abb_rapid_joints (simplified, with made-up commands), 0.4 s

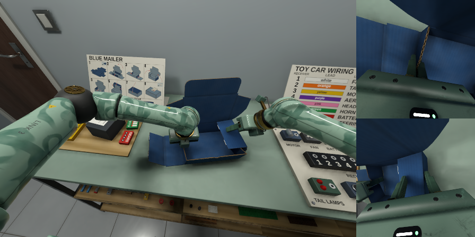R joints 73 51 -73 103 93 -67 50, 552 -173 888, 34 43 -84, 36 -88 -30, 46. L joints 91 15 -105 95 93 -90 127, 493 40 821, 22 5 -97, 25 -97 1, 2. Torso joints 283. Base. Head 8 46. Camera 163 12 1320, 69 10 -71, 14 -99 0
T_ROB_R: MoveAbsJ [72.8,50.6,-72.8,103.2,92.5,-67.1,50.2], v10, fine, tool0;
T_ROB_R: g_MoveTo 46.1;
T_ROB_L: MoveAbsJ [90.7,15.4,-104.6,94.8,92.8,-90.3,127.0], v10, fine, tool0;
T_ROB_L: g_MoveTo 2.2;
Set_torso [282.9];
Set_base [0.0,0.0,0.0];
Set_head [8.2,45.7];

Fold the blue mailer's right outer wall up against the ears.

T_ROB_R: MoveAbsJ [73.9,49.4,-74.1,105.1,87.4,-69.7,57.0], v20, fine, tool0;
T_ROB_R: g_MoveTo 32.1;
T_ROB_L: MoveAbsJ [90.9,15.4,-104.4,94.4,93.2,-90.2,126.2], v10, fine, tool0;
T_ROB_L: g_MoveTo 0.0;
Set_torso [280.7];
Set_base [-0.1,0.1,0.0];
